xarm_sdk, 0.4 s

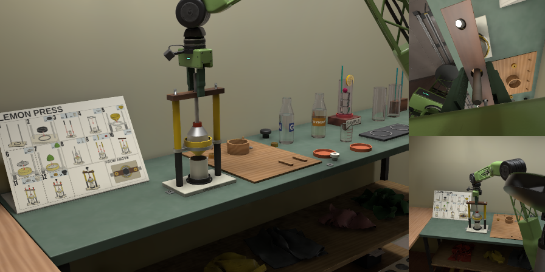R 820 58 279, 0 0 -100, 79 -62 0, 34. Base. Camera 395 1438 536, 27 -93 -25, -96 -27 -3
arm.set_servo_cartesian([820.1, 58.1, 279.0, -179.9, 0.0, 52.0])
arm.set_gripper_position(281)
base.move(0.0, 0.0, 0.0)

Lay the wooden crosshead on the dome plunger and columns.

arm.set_servo_cartesian([820.3, 58.1, 278.8, -179.9, 0.0, 52.0])
arm.set_gripper_position(404)
base.move(-0.1, -0.1, 0.0)
